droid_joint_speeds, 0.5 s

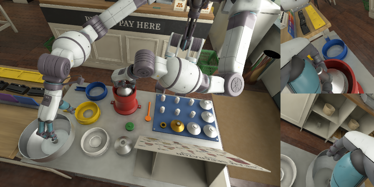R joints 69 44 -39 81 -135 65 -160, 875 -382 157, 0 0 -100, 100 3 0, 107, tips 21 -6 153, 30 121 154, 6 121 155. L joints 69 9 -57 97 62 -80 -10, 578 -227 163, -15 0 -99, -16 99 2, 12, tips 24 -35 133, 26 -80 135, 9 -55 83. Torso joints 487. Camera 1017 26 712, -60 -22 -77, -37 93 3

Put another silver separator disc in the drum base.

[0.00, 0.00, 0.00, 0.00, 0.00, 0.00, 0.00, 0.10, 0.000, 0.000, 0.000, 0.000, 0.000, 0.000, 0.000, 0.000, 0.000, 0.01, 0.00, 0.01, 0.01, 0.01, -0.02, 0.01, 0.89, 0.000, 0.006, 0.002, 0.000, -0.008, 0.003, 0.000, 0.000, 0.000, 0.000]
